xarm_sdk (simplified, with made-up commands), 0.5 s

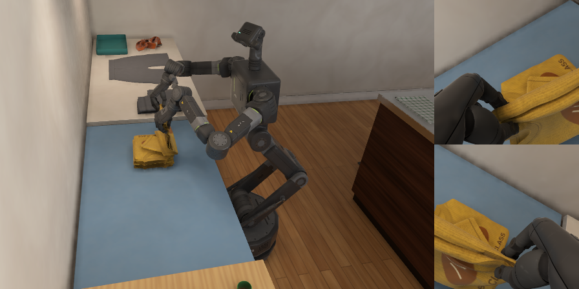R 468 -84 219, -16 21 -96, 99 -1 -17, 3, tips 15 34 126, 21 52 126, 6 53 127, -13 48 122, -28 49 109. L 468 93 212, -17 -21 -96, -98 1 17, 3, tips 15 -34 125, 21 -52 126, 9 -52 126, -13 -47 122, -27 -49 110. Base. Camera 655 1650 1153, -23 -80 -55, -97 24 6
right.set_servo_cartesian([467.9, -84.1, 219.1, -170.2, -11.7, 87.4])
right.set_gripper_position(27)
right.move_thumb(15.0, 34.2, 125.7)
right.move_index(20.8, 51.8, 126.1)
right.move_middle(6.4, 52.8, 126.8)
right.move_ring(-13.1, 48.1, 121.6)
right.move_little(-28.0, 49.4, 109.5)
left.set_servo_cartesian([467.8, 92.5, 211.5, 169.8, -11.8, -88.6])
left.set_gripper_position(30)
left.move_thumb(15.4, -33.7, 125.1)
left.move_index(20.6, -52.4, 126.0)
left.move_middle(8.5, -51.9, 126.0)
left.move_ring(-12.6, -47.3, 121.7)
left.move_little(-27.2, -49.1, 109.6)
base.move(0.0, 0.0, 0.0)

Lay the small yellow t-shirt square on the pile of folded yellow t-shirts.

right.set_servo_cartesian([500.5, -84.1, 191.0, -164.7, -11.6, 86.4])
right.set_gripper_position(0)
right.move_thumb(20.7, 79.4, 102.3)
right.move_index(18.8, 27.4, 114.4)
right.move_middle(5.1, 38.5, 118.9)
right.move_ring(-12.8, 47.9, 122.0)
right.move_little(-27.9, 49.3, 109.5)
left.set_servo_cartesian([500.1, 92.3, 185.0, 164.6, -11.6, -87.6])
left.set_gripper_position(0)
left.move_thumb(20.0, -76.4, 102.6)
left.move_index(19.1, -29.0, 114.2)
left.move_middle(5.2, -39.3, 119.4)
left.move_ring(-12.6, -47.1, 121.6)
left.move_little(-27.1, -49.1, 109.6)
base.move(-0.1, 0.2, 0.0)
